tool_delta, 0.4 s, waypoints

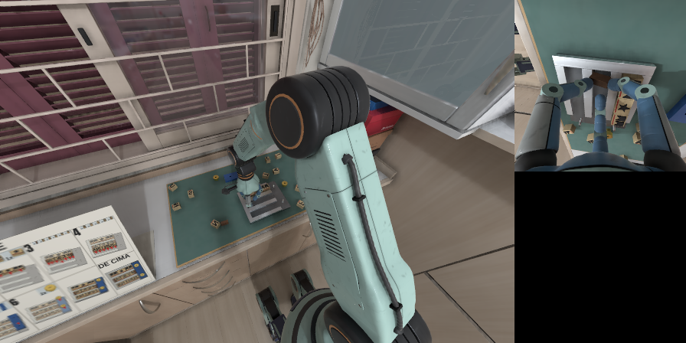R -27 629 389, 9 99 -8, 4 8 100, 23, tips 0 -21 146, 17 12 146, -15 9 144. Base. Camera 685, 0 75 66, 100 0 0

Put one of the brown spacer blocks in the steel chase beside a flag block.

R503501501503492493485t500503499i497496499m500500500
